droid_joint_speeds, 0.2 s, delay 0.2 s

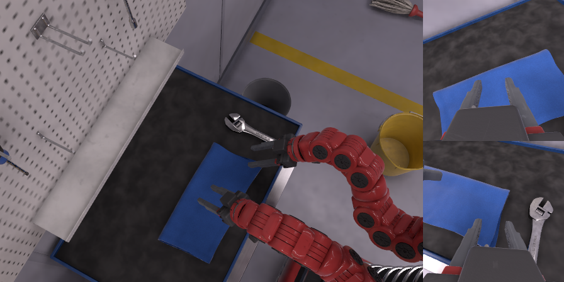R joints 15 -2 -13 35 6 -33 -37, 560 -162 70, 66 24 -71, 27 -96 -8, 40. L joints -19 3 -17 31 -32 -27 -20, 620 -1 94, 70 -12 -71, -28 -95 -11, 40. Torso joints 880. Camera 494 224 1313, 15 -28 -95, -89 -46 0

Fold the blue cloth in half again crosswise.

[0.00, -0.02, 0.01, -0.02, 0.02, 0.04, -0.03, 0.50, -0.03, 0.10, -0.04, -0.24, -0.20, 0.17, 0.49, 0.50, 0.000]
